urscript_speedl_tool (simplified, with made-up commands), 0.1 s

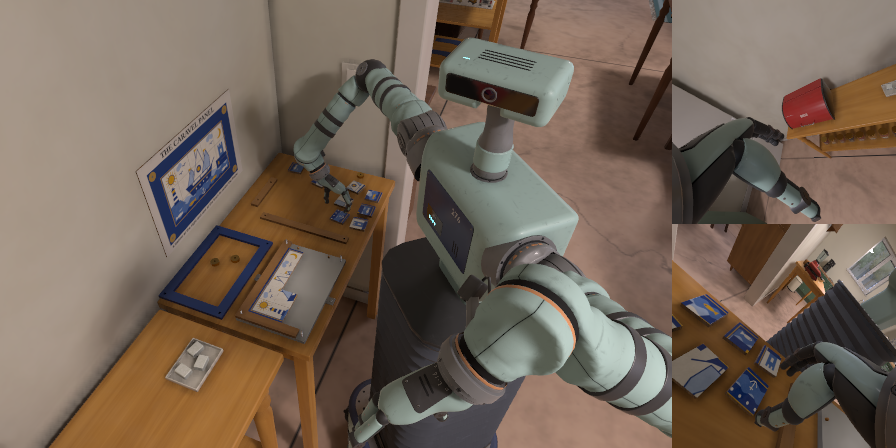R 4 1024 1145, 0 100 -1, 86 0 -50, 60, tips 13 3 105, 18 76 105, 3 75 105. L 69 516 220, 0 100 0, 95 0 31, 81, tips 13 10 103, 18 -89 104, 3 -90 105. Base. Camera 1092, 0 70 72, 100 0 0

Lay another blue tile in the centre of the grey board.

right: speedl(in_tool([0.263, -0.031, -0.005, -0.04, 0.08, 0.15]), a=5)
right: rq_move(65)
right: set_thumb([0.000, 0.000, 0.000])
right: set_index([0.000, 0.000, 0.000])
right: set_middle([0.000, 0.000, 0.000])
left: speedl(in_tool([0.000, 0.003, -0.001, 0.00, 0.00, 0.00]), a=5)
left: rq_move(0)
left: set_thumb([0.000, 0.000, 0.000])
left: set_index([0.000, 0.000, 0.000])
left: set_middle([0.000, 0.000, 0.000])
set_base([0.000, 0.000, 0.00])
